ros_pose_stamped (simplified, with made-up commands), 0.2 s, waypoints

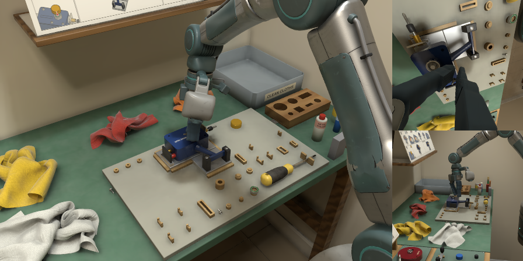R 582 -60 105, -11 24 -96, -76 60 24, 8. Base. Camera 13 436 695, 59 -53 -60, -66 -75 0
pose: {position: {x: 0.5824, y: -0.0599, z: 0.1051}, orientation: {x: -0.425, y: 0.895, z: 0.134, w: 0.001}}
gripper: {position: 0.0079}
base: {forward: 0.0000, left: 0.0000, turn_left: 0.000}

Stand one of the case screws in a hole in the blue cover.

pose: {position: {x: 0.5823, y: -0.0653, z: 0.1062}, orientation: {x: -0.275, y: 0.938, z: 0.211, w: -0.004}}
gripper: {position: 0.0084}
base: {forward: 0.0000, left: 0.0001, turn_left: 0.000}
